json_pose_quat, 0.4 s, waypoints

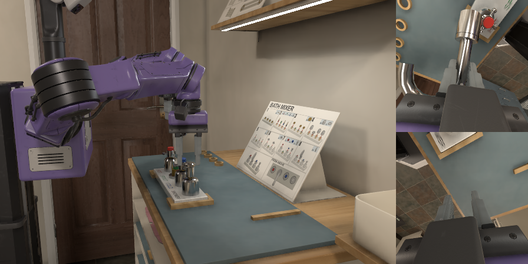R 393 -287 170, 0 1 -100, 98 -19 0, 34. L 420 174 222, -3 5 -100, -91 -40 1, 21. Base. Camera 226 -1140 395, 22 96 -17, 98 -22 -1
{"right": {"position": [0.393, -0.287, 0.170], "rotation": [0.004, -0.771, -0.636, -0.005], "gripper": 0.034}, "left": {"position": [0.420, 0.174, 0.222], "rotation": [0.011, -0.837, 0.546, 0.028], "gripper": 0.021}, "base": [0.000, 0.000, 0.000]}

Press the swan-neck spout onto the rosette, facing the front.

{"right": {"position": [0.392, -0.296, 0.169], "rotation": [0.001, -0.771, -0.636, 0.000]}, "left": {"position": [0.413, 0.144, 0.243], "rotation": [0.033, -0.957, 0.254, 0.136], "gripper": 0.000}}
